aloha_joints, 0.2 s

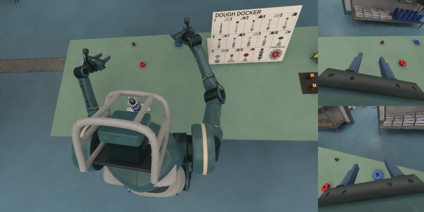R joints 54 15 -33 61 -134 48 -11, 742 -122 139, 74 41 -53, 48 -88 -1, 75. L joints 24 18 11 97 39 -73 153, 609 318 127, 79 -28 -55, -35 -94 -1, 48. Torso joints 396. Base. Camera -15 -150 1074, 30 13 -94, 2 -99 -13
[0.425, 0.306, 0.194, 1.691, 0.683, -1.273, 2.675, 0.44, 0.951, 0.258, -0.569, 1.062, -2.342, 0.831, -0.192, 0.68, 0.396, 0.000, 0.000, 0.000]

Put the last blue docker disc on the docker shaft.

[0.422, 0.306, 0.195, 1.700, 0.682, -1.275, 2.678, 0.44, 0.947, 0.262, -0.568, 1.074, -2.345, 0.833, -0.187, 0.68, 0.396, 0.011, 0.005, -0.013]
